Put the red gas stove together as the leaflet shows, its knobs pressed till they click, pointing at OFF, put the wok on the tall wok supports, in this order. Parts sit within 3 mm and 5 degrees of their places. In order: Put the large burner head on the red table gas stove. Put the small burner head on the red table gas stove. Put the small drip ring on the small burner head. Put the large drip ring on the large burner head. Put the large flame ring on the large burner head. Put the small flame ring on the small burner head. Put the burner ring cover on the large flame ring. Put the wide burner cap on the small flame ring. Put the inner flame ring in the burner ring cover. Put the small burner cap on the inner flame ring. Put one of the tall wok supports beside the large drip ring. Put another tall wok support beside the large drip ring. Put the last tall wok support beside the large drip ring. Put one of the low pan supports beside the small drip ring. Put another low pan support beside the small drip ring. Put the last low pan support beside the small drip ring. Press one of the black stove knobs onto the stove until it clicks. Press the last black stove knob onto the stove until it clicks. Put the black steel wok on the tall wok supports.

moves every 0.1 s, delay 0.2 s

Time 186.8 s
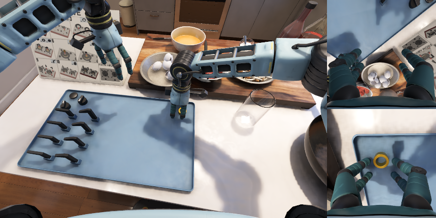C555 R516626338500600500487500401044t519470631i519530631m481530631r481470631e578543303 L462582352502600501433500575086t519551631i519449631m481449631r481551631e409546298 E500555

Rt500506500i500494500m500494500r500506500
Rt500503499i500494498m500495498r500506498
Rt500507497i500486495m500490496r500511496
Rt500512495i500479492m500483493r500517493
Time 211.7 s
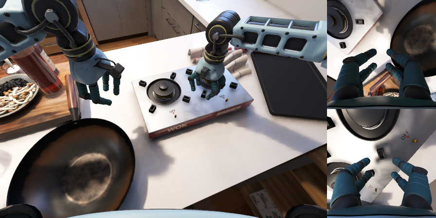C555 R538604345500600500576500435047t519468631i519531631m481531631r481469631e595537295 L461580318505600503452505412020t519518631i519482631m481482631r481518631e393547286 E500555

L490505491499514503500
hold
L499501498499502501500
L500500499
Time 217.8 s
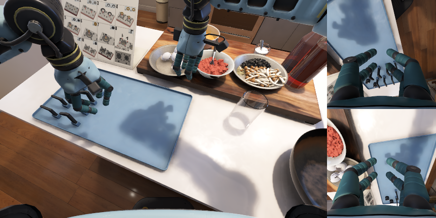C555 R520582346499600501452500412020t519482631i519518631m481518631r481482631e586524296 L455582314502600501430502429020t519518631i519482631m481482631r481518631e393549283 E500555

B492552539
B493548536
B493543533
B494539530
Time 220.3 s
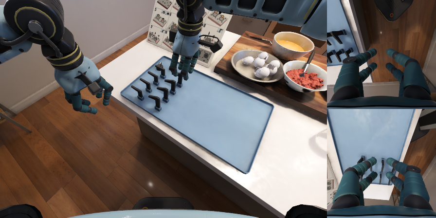C555 R517584348500600500451500413020t519482631i519518631m481518631r481482631e576526299 L455582314502600501430502429020t519518631i519482631m481482631r481518631e388549281 E500555

R466535515501509501500
R473535512501509501500
R482531508501508501500
R490526504
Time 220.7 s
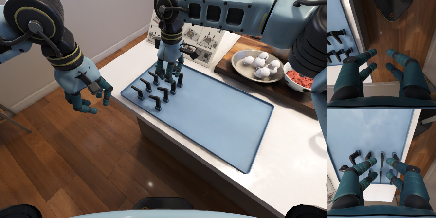C555 R506594353501600499446499416020t519482631i519518631m481518631r481482631e564532303 L455582314502600501430502429020t519518631i519482631m481482631r481518631e389549281 E500555

R496516502
R499508500
hold
hold
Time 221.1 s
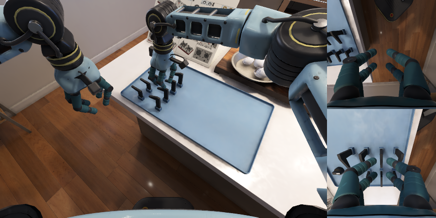C555 R501603355500600499441499419020t519482631i519518631m481518631r481482631e558537305 L455582314502600501430502429020t519518631i519482631m481482631r481518631e389549281 E500555

hold
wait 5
R501504499
R501509499
R501516498501500500500
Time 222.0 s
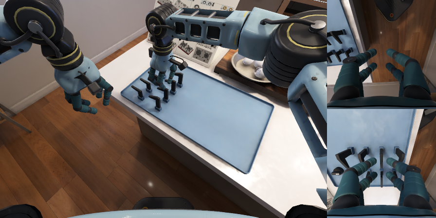C555 R501603355500600500441500420020t519482631i519518631m481518631r481482631e558538305 L455582314502600501430502429020t519518631i519482631m481482631r481518631e389549281 E500555

R501520498
R501521498
R501520499
R501516499
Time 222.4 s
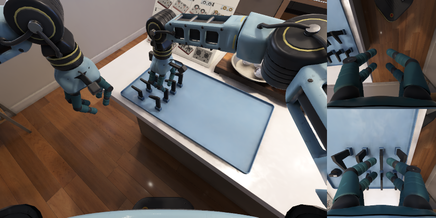C555 R500608355500600500441500420020t519482631i519518631m481518631r481482631e558539305 L455582314502600501430502429020t519518631i519482631m481482631r481518631e389549281 E500555

R501512499
hold
hold
hold
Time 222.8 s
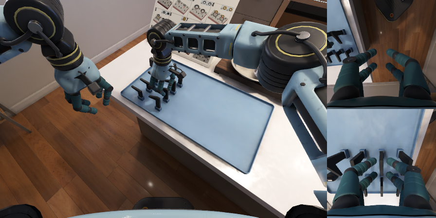C555 R500613355500600500441500420020t519482631i519518631m481518631r481482631e557542305 L455582314502600501430502429020t519518631i519482631m481482631r481518631e389549281 E500555

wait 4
R502500498
hold
hold
hold
R501499499
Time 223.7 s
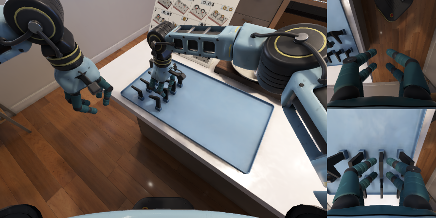C555 R500614355500600501441500420020t519482631i519518631m481518631r481482631e557543305 L455582314502600501430502429020t519518631i519482631m481482631r481518631e389549281 E500555

hold
Rt500505500i500495500m500495500r500505500
hold
Rt500506500r500505500
Rt500506500i500495500m500495500r500505500
Rt500506500i500495500m500495500r500505500
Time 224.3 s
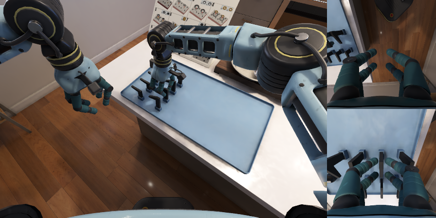C555 R501614355500600500441500420012t519486631i519515631m481515631r481486631e557543305 L455582314502600501430502429020t519518631i519482631m481482631r481518631e389549281 E500555

Rt500506500i500495500m500495500r500505500
Rt500501500i500500499m500498500r500505500
Rt500512493i500482491m500482491r500518491
Rt500524485i500465477m500466477r500533477
Rt500531477i500456463m500456462r500542462
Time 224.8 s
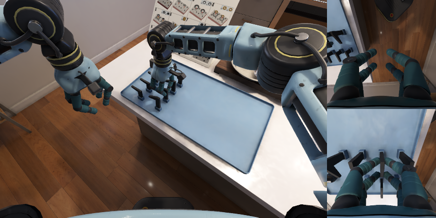C555 R501614355500600500441500420005t519491632i519512632m481512632r481490632e557543306 L455582314502600501430502429020t519518631i519482631m481482631r481518631e389549281 E500555

Rt500529479r500541464
hold
hold
R502489499
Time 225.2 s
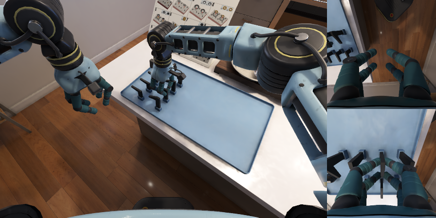C555 R500614355500600500441500420001t519494630i519511631m481510631r481493630e557543305 L455582314502600501430502429020t519518631i519482631m481482631r481518631e389549281 E500555

R502478499500499500500
R502463498500492500500
R503452498500483500500
R508442496500471500500
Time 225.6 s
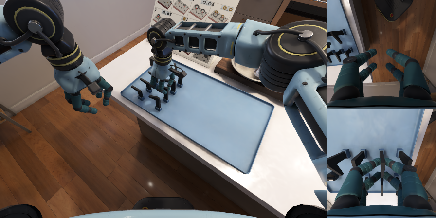C555 R501609355500600500442500419001t519494630i519511630m481510631r481493630e558540305 L455582314502600501430502429020t519518631i519482631m481482631r481518631e389549281 E500555

R515438494500461500500 L502500499
R525439491501454500500 L508502504500500501500
R534442489503451502500 L515504510499500502500
R544449486506450504500 L525508518
